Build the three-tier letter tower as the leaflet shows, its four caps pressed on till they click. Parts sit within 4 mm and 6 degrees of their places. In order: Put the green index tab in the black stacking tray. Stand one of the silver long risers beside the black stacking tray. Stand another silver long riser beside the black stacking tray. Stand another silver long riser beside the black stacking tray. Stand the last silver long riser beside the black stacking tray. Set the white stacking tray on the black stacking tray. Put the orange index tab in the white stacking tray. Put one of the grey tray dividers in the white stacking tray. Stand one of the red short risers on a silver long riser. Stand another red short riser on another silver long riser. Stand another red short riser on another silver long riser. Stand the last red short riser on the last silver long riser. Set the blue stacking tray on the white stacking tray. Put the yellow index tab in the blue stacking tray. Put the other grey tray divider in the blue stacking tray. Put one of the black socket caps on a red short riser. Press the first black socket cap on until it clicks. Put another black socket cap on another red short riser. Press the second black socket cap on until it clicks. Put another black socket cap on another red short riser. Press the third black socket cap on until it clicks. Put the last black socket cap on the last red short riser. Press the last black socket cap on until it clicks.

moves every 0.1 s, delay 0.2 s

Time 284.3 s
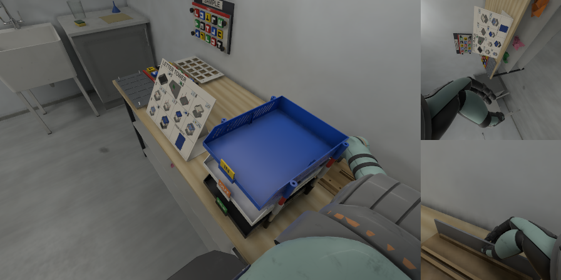C547 R628656393466582546581500559002t514532604i518547606m503547606e602602291 L380569299432571520461489408028t513481605i518441606m503441605e373545202 E466546

Rt499505499i500498499m501495498
Rt499506499i500497499
Rt499507498
R500492499m499496498
R500486499
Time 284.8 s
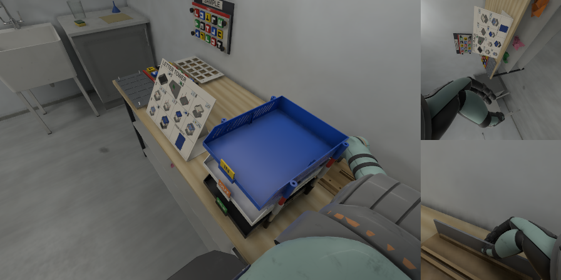C547 R628656393466582546581500559001t513532605i518546605m504546605e602602291 L380569299432571520461489408028t513481605i518441606m503441605e373545202 E466546

R499481498
R499478499
R500474500
R499470502
R496459504
